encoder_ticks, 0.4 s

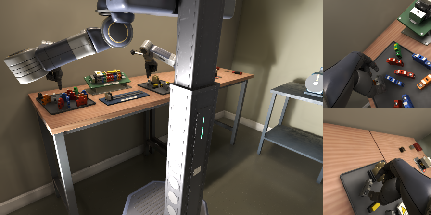R joints 40 43 -65 96 1 -105 75, 522 -267 905, 2 -2 -100, 61 -79 3, 22, tips 15 21 124, 15 73 125, 6 44 74, -10 40 66, -22 39 60. L joints 69 70 -88 92 61 -54 14, 551 315 920, 3 -1 -100, -98 18 -3, 22, tips 15 -21 125, 15 -73 126, 6 -43 74, -10 -40 66, -21 -39 60. Torso joints 591. Base. Camera -572 562 1235, 69 -61 -39, -65 -76 3
2505,2536,1306,3146,2061,850,2899,22,15,21,124,15,73,125,6,44,74,-10,40,66,-22,39,60,2834,2842,1042,3091,2740,1433,2213,22,15,-21,125,15,-73,126,6,-43,74,-10,-40,66,-21,-39,60,591,0,0,2048

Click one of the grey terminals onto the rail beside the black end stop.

2506,2537,1306,3147,2061,849,2899,22,15,21,124,15,72,125,6,44,74,-10,40,66,-21,38,60,2828,2835,1048,2997,2801,1475,2098,23,15,-21,125,15,-73,126,6,-43,74,-10,-40,65,-21,-39,60,591,0,0,2048
